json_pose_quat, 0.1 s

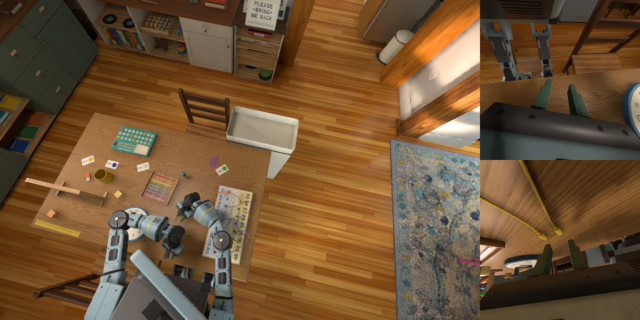R 469 139 53, -55 38 -74, -56 -83 0, 32. L 253 115 113, -60 22 -77, 33 94 0, 32. Base. Camera 446 -217 1417, 34 4 -94, 21 -98 4
{"right": {"position": [0.469, 0.139, 0.053], "rotation": [0.106, -0.893, 0.272, 0.342], "gripper": 0.032}, "left": {"position": [0.253, 0.115, 0.113], "rotation": [0.335, -0.158, -0.927, -0.060], "gripper": 0.032}, "base": [0.000, 0.000, 0.000]}

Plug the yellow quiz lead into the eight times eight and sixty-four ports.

{"right": {"position": [0.467, 0.141, 0.037], "rotation": [0.105, -0.893, 0.291, 0.326]}, "left": {"position": [0.254, 0.116, 0.113]}}
